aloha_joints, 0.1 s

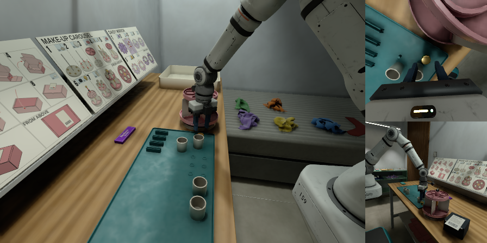R joints 47 40 104 0 36 13, 423 -394 74, 0 0 -100, -87 -50 0, 44. Torso joints 502. Camera 469 288 483, 5 -87 -50, -100 -7 2
[0.826, 0.701, 1.808, -0.002, 0.636, 0.223, 0.40, 0.502]

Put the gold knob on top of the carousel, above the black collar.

[0.824, 0.729, 1.811, -0.002, 0.603, 0.225, 0.40, 0.502]
